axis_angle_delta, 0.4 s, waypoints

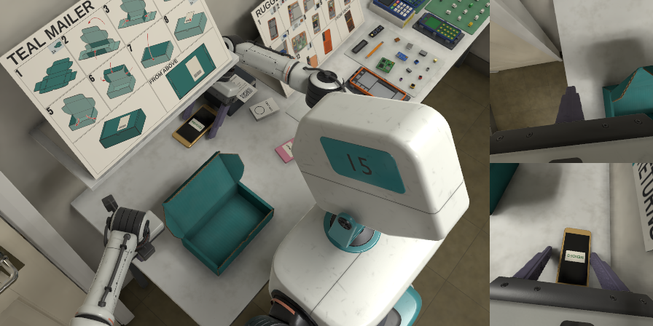R 636 -134 838, -2 57 -82, 100 4 0, 92. L 428 259 933, 14 0 -99, 1 -100 0, 0. Base. Camera -13 371 2100, 32 -35 -88, -74 -68 0

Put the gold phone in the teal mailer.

right position: 0.1 0.1 0.0; rotation: 0.67 0.71 0.22 0.2; gripper: 8.4
left position: 0.0 0.0 0.0
base: 0.0 0.0 0.0
